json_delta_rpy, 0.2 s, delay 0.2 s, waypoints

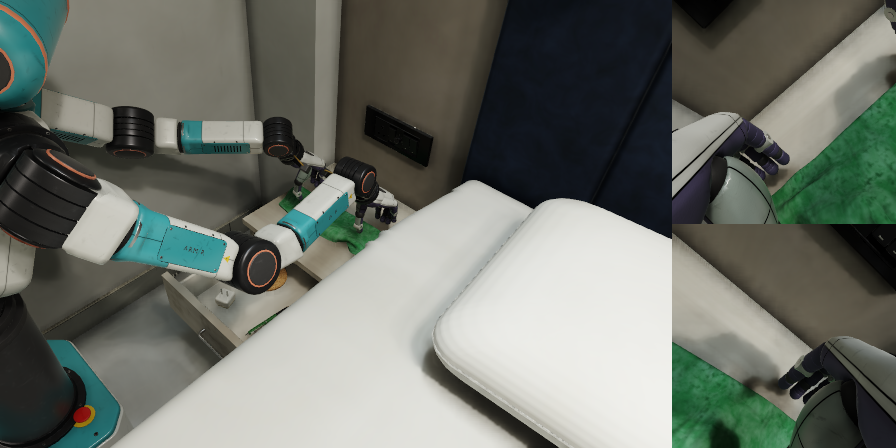R 790 -222 164, -7 0 -100, 100 -2 -7, 59, tips 15 10 122, 21 85 123, 4 84 123, -13 85 119, -28 86 105. L 769 -31 165, -7 0 -100, -100 0 7, 60, tips 15 -10 122, 21 -85 123, 4 -85 123, -13 -85 120, -28 -86 105. Camera 28 -778 1035, 55 48 -69, 69 -73 4

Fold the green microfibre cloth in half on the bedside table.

{"right": {"position": {"x": -17.0, "y": 1.8, "z": 39.4}, "rotation": {"roll": -0.1, "pitch": -3.8, "yaw": -4.0}, "grip": 0.63, "thumb": {"thumb_x": -0.3, "thumb_y": -0.8, "thumb_z": 0.2}, "index": {"index_x": 0.0, "index_y": 0.4, "index_z": -0.2}, "middle": {"middle_x": -0.2, "middle_y": 0.8, "middle_z": -0.2}, "ring": {"ring_x": 0.0, "ring_y": 0.6, "ring_z": -0.2}, "little": {"little_x": -0.8, "little_y": -0.6, "little_z": 0.1}}, "left": {"position": {"x": -16.3, "y": 9.9, "z": 39.6}, "rotation": {"roll": 0.1, "pitch": -4.2, "yaw": 0.0}, "thumb": {"thumb_x": -0.3, "thumb_y": 0.7, "thumb_z": 0.3}, "index": {"index_x": -0.4, "index_y": 1.3, "index_z": 0.1}, "middle": {"middle_x": 0.1, "middle_y": -0.9, "middle_z": 0.0}, "ring": {"ring_x": 0.0, "ring_y": -0.7, "ring_z": -0.2}, "little": {"little_x": 0.0, "little_y": 0.2, "little_z": 0.2}}}
